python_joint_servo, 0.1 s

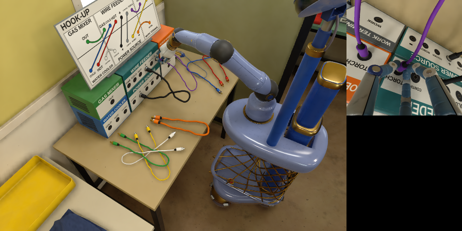R joints -41 42 -63 92 -119 -42 52, 685 -11 1009, 55 -4 -83, 6 100 0, 10, tips 0 -17 149, 5 10 146, -5 9 146. Torso joints 501. Base. Camera -33 956 1911, 36 -53 -76, -85 -52 -4
arm.servo_j([-0.719, 0.742, -1.101, 1.604, -2.078, -0.729, 0.900])
arm.gripper.move(0.010)
arm.move_thumb(0.000, -0.017, 0.149)
arm.move_index(0.005, 0.010, 0.146)
arm.move_middle(-0.005, 0.009, 0.146)
torso.move(0.501)
base.move(0.000, 0.000, 0.000)

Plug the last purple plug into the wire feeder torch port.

arm.servo_j([-0.708, 0.752, -1.096, 1.587, -2.074, -0.732, 0.904])
arm.gripper.move(0.041)
arm.move_thumb(0.000, 0.021, 0.122)
arm.move_index(-0.026, -0.018, 0.111)
arm.move_middle(0.028, -0.016, 0.111)
